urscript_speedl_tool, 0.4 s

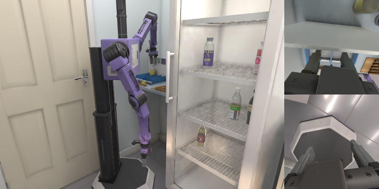R 4 872 1130, 0 100 0, -18 0 -98, 94. L 109 260 1874, 1 100 0, 57 0 -82, 50. Base. Camera 1341, -1 30 95, 100 2 0

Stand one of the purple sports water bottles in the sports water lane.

speedl(in_tool([0.000, 0.000, 0.000, 0.00, 0.00, 0.00]), a=5) # right
rq_move(0) # right
speedl(in_tool([-0.026, 0.259, 0.003, 0.00, -0.02, 0.73]), a=5) # left
rq_move(119) # left
set_base([0.000, 0.000, 0.000])
